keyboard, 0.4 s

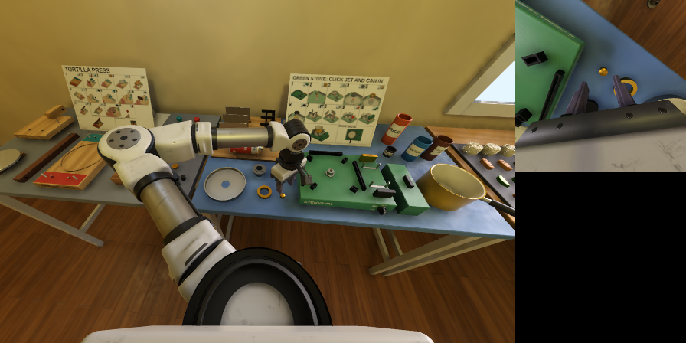R 100 503 357, 1 100 1, -78 1 -63, 44. Base. Head 0 50. Camera 567, 0 77 64, 100 0 0

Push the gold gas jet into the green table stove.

> d1 f8 s1 q1
